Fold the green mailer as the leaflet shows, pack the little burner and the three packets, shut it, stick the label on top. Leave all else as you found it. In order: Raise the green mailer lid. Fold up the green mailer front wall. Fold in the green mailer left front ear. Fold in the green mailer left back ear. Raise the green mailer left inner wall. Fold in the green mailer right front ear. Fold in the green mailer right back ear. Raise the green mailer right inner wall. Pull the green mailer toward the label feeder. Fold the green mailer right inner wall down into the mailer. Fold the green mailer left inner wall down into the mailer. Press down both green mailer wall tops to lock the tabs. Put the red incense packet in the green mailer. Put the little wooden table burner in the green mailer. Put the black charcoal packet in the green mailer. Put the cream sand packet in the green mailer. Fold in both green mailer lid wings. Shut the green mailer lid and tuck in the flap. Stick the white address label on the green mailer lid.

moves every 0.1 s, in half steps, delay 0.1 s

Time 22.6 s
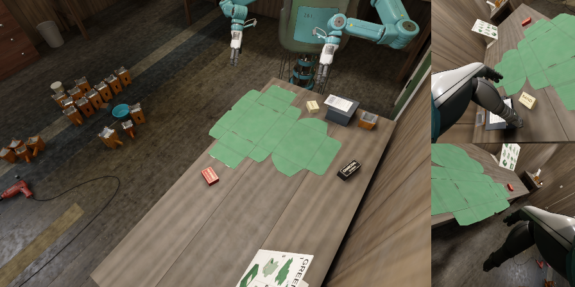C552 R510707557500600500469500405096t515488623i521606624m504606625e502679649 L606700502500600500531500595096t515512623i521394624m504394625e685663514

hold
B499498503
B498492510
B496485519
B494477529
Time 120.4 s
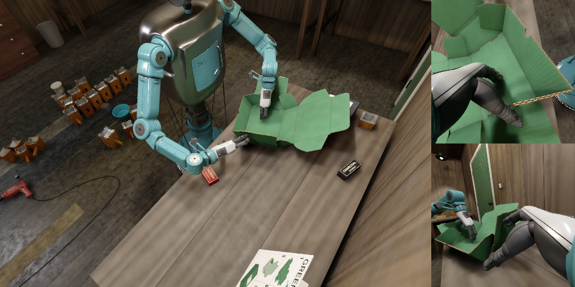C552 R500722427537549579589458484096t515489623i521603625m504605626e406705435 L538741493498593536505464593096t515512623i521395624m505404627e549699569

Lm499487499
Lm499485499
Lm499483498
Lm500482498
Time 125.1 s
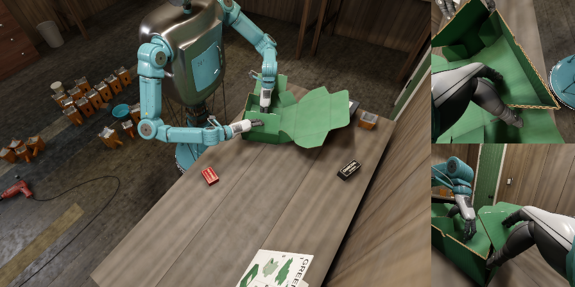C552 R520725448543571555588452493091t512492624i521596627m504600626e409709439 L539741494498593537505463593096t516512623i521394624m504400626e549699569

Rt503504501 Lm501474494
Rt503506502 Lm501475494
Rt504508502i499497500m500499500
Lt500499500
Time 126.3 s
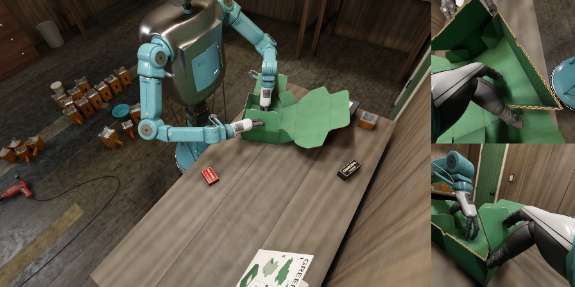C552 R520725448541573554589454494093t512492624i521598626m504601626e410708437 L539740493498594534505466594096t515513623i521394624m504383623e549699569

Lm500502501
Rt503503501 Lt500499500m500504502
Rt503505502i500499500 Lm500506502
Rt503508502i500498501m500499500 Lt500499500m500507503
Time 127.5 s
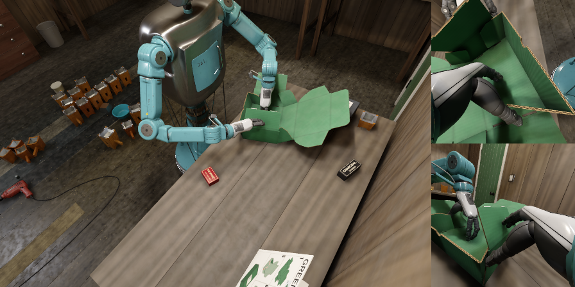C552 R520725449542573555589454494087t514497625i521597626m504599626e410708437 L539740493498594534505466594096t515509624i521394624m504392625e549699569

Rt501501500 Lt500502499m501511502
Rt501498500i500502500 Lt500503499m501510502
Rt500495499i500503499m500501500
Ri500503499 Lt500502500m501507502
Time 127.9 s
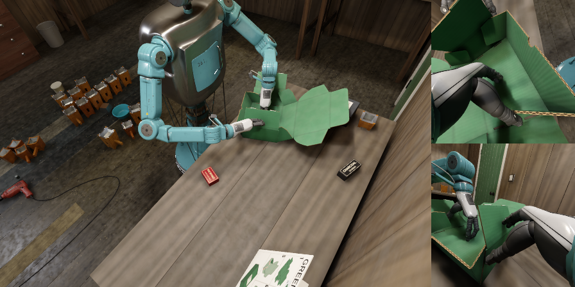C552 R520726449542573555589454493087t515497626i521598626m504599626e410708438 L539741493498594535505465594096t515511623i521394624m504396625e549699569

Ri500503499 Lm501506502
Ri500503499 Lm501505502
Rm500501500 Lm501504501
Lm501503501
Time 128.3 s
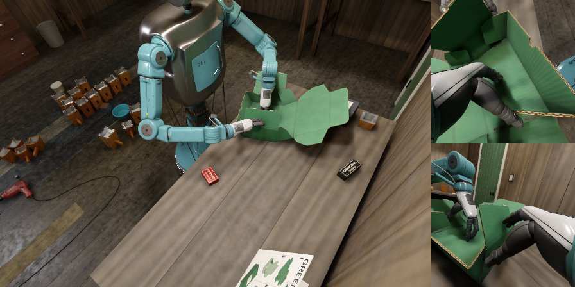C552 R520726449542573555589454493093t515493625i521602625m504600626e410708438 L539741493498594535505465593096t515513623i521394624m504398626e549699569

Ri501501500 Lm501502501
R500500500500498500500i501500500 Lt500499500m501501501
R495500497508486493500
R491498496515476489500 Lm501500502
R489498495518472485500i501499501 Lm500499502
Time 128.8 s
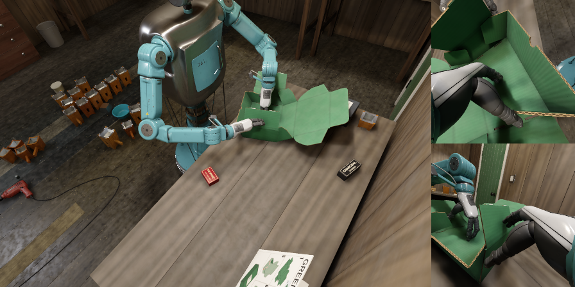C552 R519725448540569560588452497094t515493625i521602625m504601626e412709438 L539741493498593536505465593096t515512623i521394624m504397625e549699569

R487496495520470484500i500498501
R487496495520470484500 Lm500498501
R483498494520474484500t500498500i500499501m500501500 Lm501497500
R474502496521482486500
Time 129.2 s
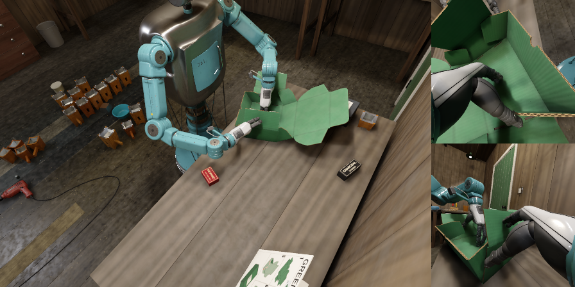C552 R516724448533555577581441508093t515493625i521601626m504601626e420710439 L539741493498594535505465593096t515512623i521394624m504397626e549699569

R463506500523490489500t500497499i500502499m500503499 Lm501496500
R458512503524498491500m500502500
R461512502522502493500i500504499 Lm500495500
R477508501 Lt501500500
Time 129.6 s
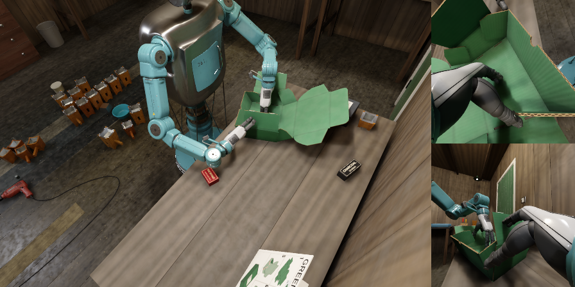C552 R508725448533538586575434501096t515490624i521600626m504604625e418713443 L539741493498593536505465593096t515512623i521394624m504396625e549699569

R492504500504500499500i501505498 Lm500494500
Ri501504499
Ri500501500
Lm500493501
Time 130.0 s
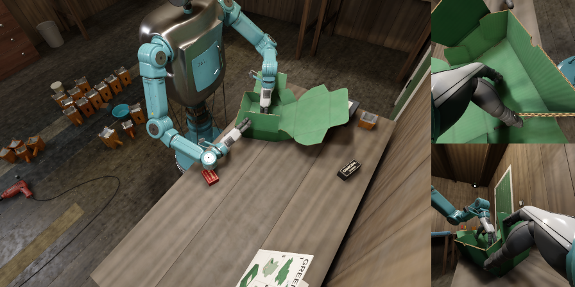C552 R506725448534534588574433498096t515490623i521603625m504604626e417713444 L539741493498593536505464593096t515512623i521394624m504396625e549699569

hold
Lm500493500
Lt501499499m500492499
Lt500499500
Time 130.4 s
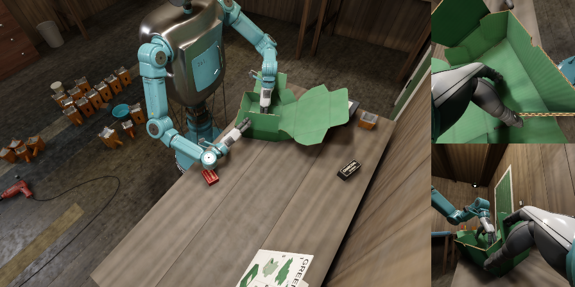C552 R506725448534534588574433498096t515490623i521604625m504604626e417713444 L539741493498593536505465593096t516512623i521394624m504396626e549699569

Lm501491499
Lt499500501
R502500498m500500499
Lt500499501m500491499
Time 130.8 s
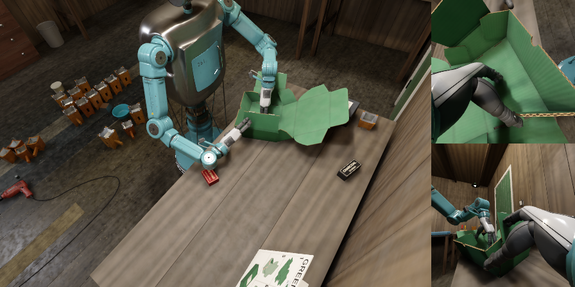C552 R506725448534534588574433498096t515490623i521604625m504603625e417713444 L539741493498593536505465593096t515513623i521394624m504395626e549699569

Lt501499500m500490499
Rm500501500
R500504502502508502500
R497508503504520509500e458504515 L501520506m500489499
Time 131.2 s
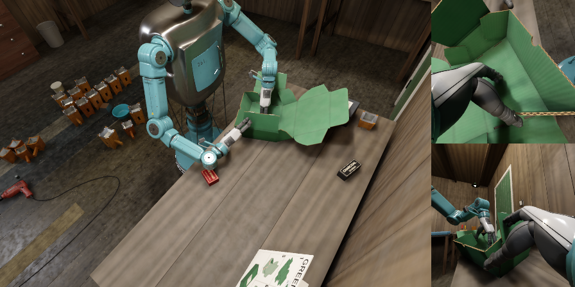C552 R506725449535534587574433496096t515490623i521604625m504604625e416713445 L539741493498593536505465593096t515512623i521394624m504395626e549699569

R493510505508528512500
R493510505510532512500 L501522506
R495510505508534512500t500499500i500501500m500501501 Lm500488498
R498510508508534512500 L500522508
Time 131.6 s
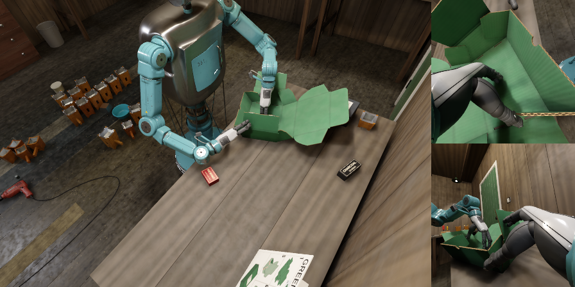C552 R505727449551534579577441476096t515489623i521605625m504605625e404715451 L539741493498594535505465594096t515512623i521394624m504396626e549699569

R500510510506534510500m500501500 Lm500486498
R504510511505534505500 Lm500486498
R507508514503534505500i500501500
R511508515501536504500i500502499 Lm500485498
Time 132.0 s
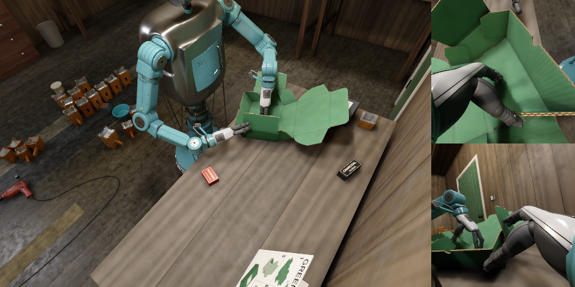C552 R506729451568534565571446455096t515489623i521604625m504606625e395716463 L539741493498594535505465594096t515512623i521394624m504396625e549699569

R518506512501534506500i500501500
R525500508502530509500e488498518 Lt500500499
R529494500502522509500t500501500i500498501m500498500 Lm500484497
R530490494500512508500i500497501
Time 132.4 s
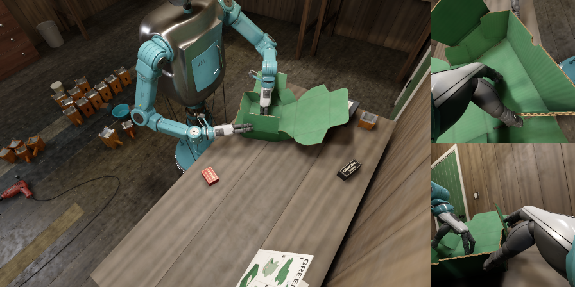C552 R510729453578537551563450441096t515489623i521606624m504606625e393717469 L539741493498594535505465594096t515512622i521394624m504396625e549699569

R531486488495506503500t500504501i500496501m500499500 Lt500499501
R530484486491506494500t501512503i500494502m500498501 Lm500483497
R523488489490506490500i500495502
Ri500495501m500497500 Lt501498501
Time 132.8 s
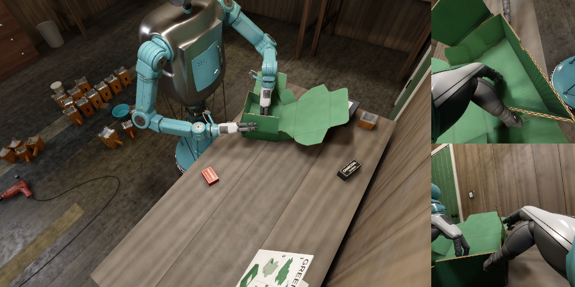C552 R516726451581538544558446439095t515492624i521600626m504603626e396717466 L539741494498594535505465594096t515511623i521394624m504395625e549699569

Rm500498500 Lt501498501m500483497
R503500497 Lt502499500
Rt500507501 Lm500482497
Ri500499500m500499500
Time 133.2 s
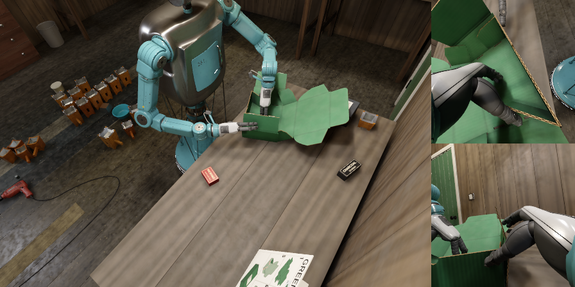C552 R516725451582538544558445440090t515495625i521597626m504601626e397718467 L539741494498594535505465594096t516509623i521394624m504395625e549699569

Ri500498500
Rt500504501i500499500 Lm500482497
Rt500503501i500501500 Lt500499500m500481497
Rt500502500m500501500
Rt500501500 Lt500498500m499481496
Ri500501500 Lt501498500
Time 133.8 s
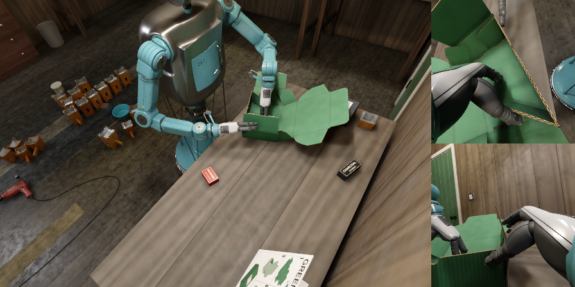C552 R516725451582538544558445440089t515495625i521598626m504600626e397718467 L539741494498594535505465594096t516509623i521394624m504395626e549699569

hold
Rt500501500 Lm500480495
hold
Ri500501499
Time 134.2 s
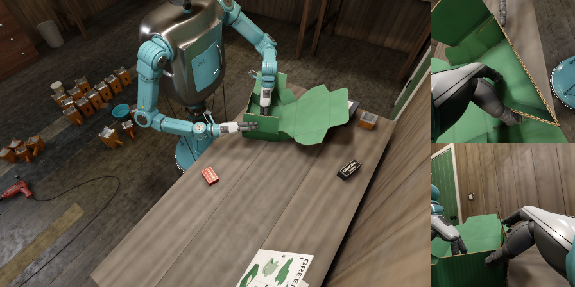C552 R516725451582538544558445440091t515494624i521599626m504601626e397718467 L539741494498594535505465594096t516507623i521394624m504395626e549699569

Rm500501500 Lt500499501
Lm500480494
R502502498
Rt500501500 Lt500499500
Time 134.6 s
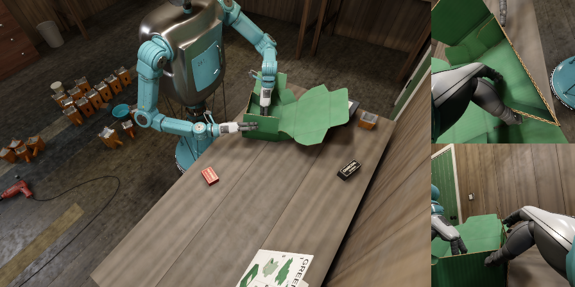C552 R516725451582538544558445440092t515494624i521600625m504602626e397718467 L539741494498594535505465594096t516507624i521394624m504394625e549699569

Lm499480495
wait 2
Lt499500500
hold
Lm500480496
Lt500499500
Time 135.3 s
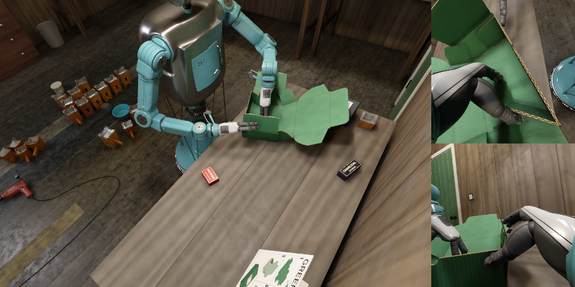C552 R516725451582538544558445440093t515493624i521600625m504602626e397718467 L539741494498594535505465594096t515508623i521394624m504394625e549699569

Lm500479496
hold
hold
hold
Lt501500500
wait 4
Lm499478494
hold
R506498501490492498500
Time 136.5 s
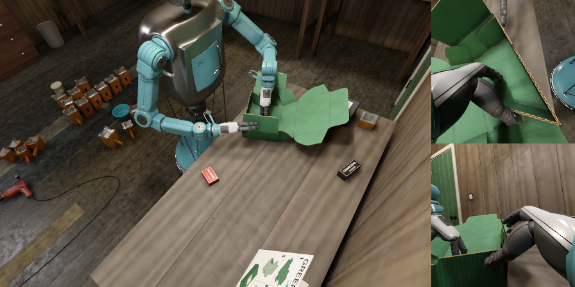C552 R516725451582538544558445440093t515493624i521600625m504602626e397718467 L539741494498594535505465594096t516507623i521394624m504394625e549699570

R509492504480480496500
R513492507478472497500
R514494509479470504500
R516496510479470510500
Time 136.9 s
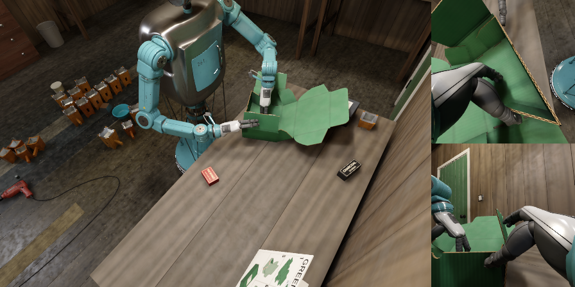C552 R518724453575543550565437456094t515492624i521600625m504602626e400717460 L539741494498594535505465594096t516507623i521394624m504394625e549699570

R518498510481470514500
R518502510483474521500 Lm500478494
R518504510482478525500
R518506510481480529500
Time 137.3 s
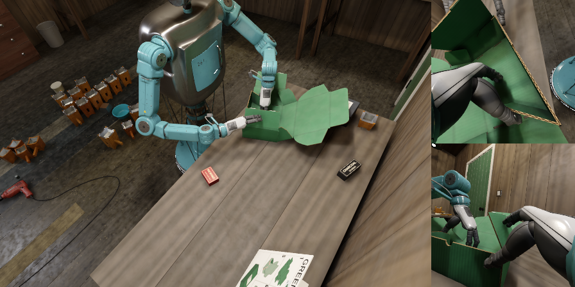C552 R520724455558558557579442480094t516492623i520600625m504602626e405710443 L539741494498594535505465594096t516507623i521394624m504394625e549699570

R516508510481484529500
R511506505487490520500
R508504502496496509500
hold
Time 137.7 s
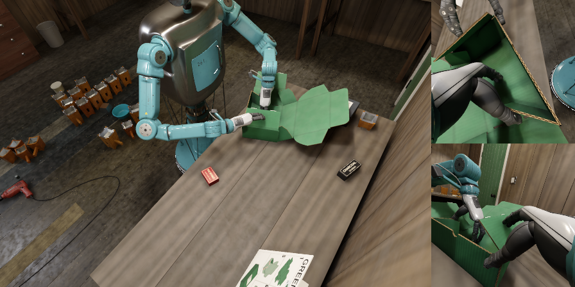C552 R521725457542573554588453494095t516491623i521600625m504602625e409705434 L539741494498594535505465594096t516507623i521394624m504394625e549699570

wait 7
Lm500478493
hold
hold
hold
hold
Lm500478495
hold
hold
hold
hold
Lm500479495
hold
hold
hold
hold
Lm499480496
hold
hold
hold
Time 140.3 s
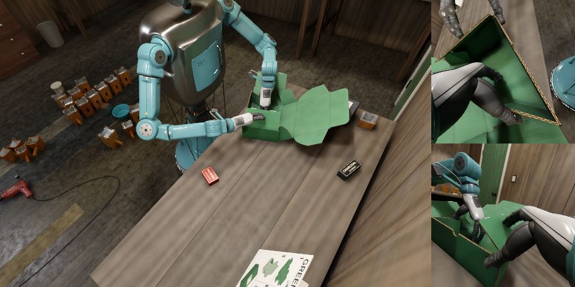C552 R521725457542573554588454494095t516491623i521600625m504602625e409705434 L539741494498594535505465594096t516507623i521394624m504394625e549699569

hold
hold
Lm500479495
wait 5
L503486505
L507452508t501496501i500504501m500484496
L513424505500502502500m500501500
L519418508490502500500t500494503i500505501m500517504
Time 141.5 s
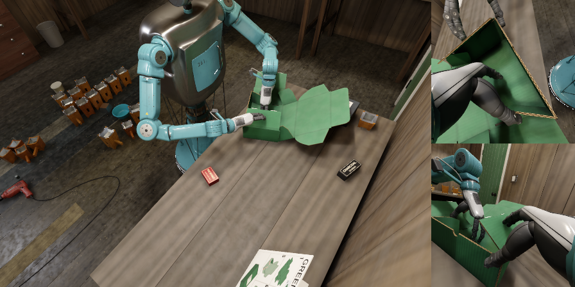C552 R522725456542573555588454494095t516492624i521600625m505604625e410705434 L539734495497593537506463593096t516506623i521397625m504377621e552696569

L526430510480504498500t499497501i500506500m500523503
L535444510472504498500t499500500i500508500m500522502
L538458512466506497500t499504499i500512500
L541466517467508493500i500512500m500511500
